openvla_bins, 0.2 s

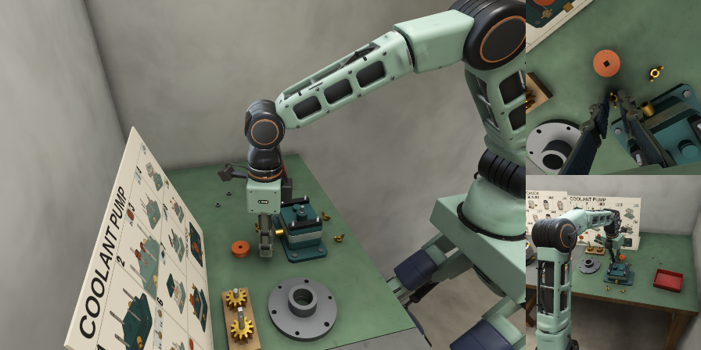R 8 150 671, 2 84 54, 9 -54 84, 18. Base. Camera 522, -2 -84 -54

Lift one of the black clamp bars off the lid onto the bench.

128 122 124 128 127 128 33 128 128 128
